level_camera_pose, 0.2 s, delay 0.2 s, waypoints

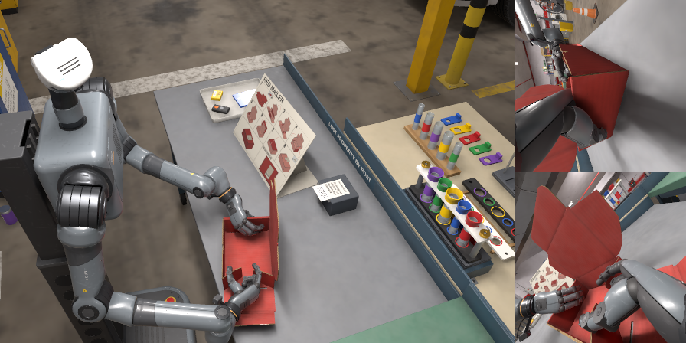R -48 1286 823, -20 15 97, 98 7 19, 41, tips 27 7 124, 27 85 125, 6 44 74, -13 41 65. L -10 1319 1033, 76 64 12, -4 -13 99, 12, tips 14 -38 123, 25 -68 123, 6 -66 124, -14 -66 121. Base. Camera 1353, 0 71 70, 100 0 0
R488822456480515597598507519041t500500500i500500500m500500500r500500500 L498830508576564512496487599012t500500500i500500500m500500500r500500500 B500500500

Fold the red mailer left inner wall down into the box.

R488823455481514597598506519043t491499499i500502500r500500499 L498834508577563511496487599000t504489497i500501500r500501500 B500500501
